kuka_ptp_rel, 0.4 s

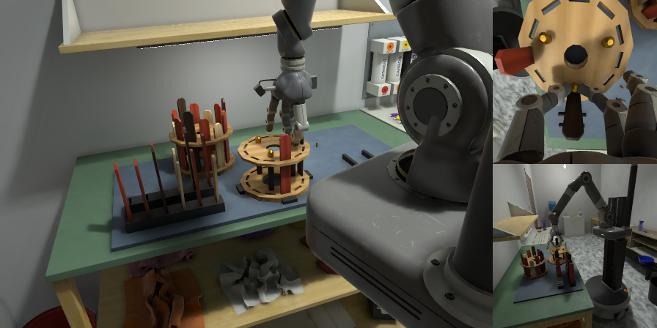R joints 6 29 -12 112 -2 45 -20, 538 -138 149, 0 0 -100, 96 -27 0, 10, tips 0 -18 175, 30 95 176, 0 15 177, -30 94 177. Torso joints 783. Base. Camera -137 426 521, 76 -46 -46, -55 -84 -6

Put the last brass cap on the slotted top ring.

PTP_REL {A1 -0.04, A2 -0.25, A3 -0.06, A4 -0.01, A5 -0.16, A6 0.29, A7 -0.03}
GRIP(9.3)
SET_thumb({thumb_x 0.0, thumb_y -11.6, thumb_z 4.1})
SET_middle({middle_x 0.0, middle_y 17.0, middle_z 6.8})
